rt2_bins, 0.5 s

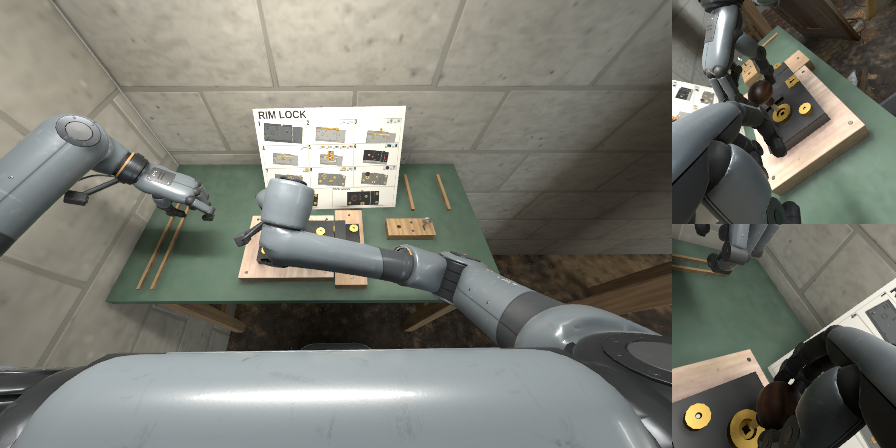R 432 143 992, 6 2 -100, 86 51 6, 42, tips 17 17 123, 26 76 125, 6 76 124, -14 42 57. L 437 333 1010, 0 1 -100, 1 100 1, 27, tips 17 -16 108, 27 -76 109, 6 -43 75, -13 -40 66. Base. Camera 121 0 1454, 55 -1 -84, -1 -100 0

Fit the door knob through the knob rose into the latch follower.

0 128 129 126 128 128 128 181 128 128 128 128 128 128 128 128 128 128 128 128 128 128 128 128 128 128 183 128 128 128 128 128 128 128 128 128 128 128 128 128 128 128
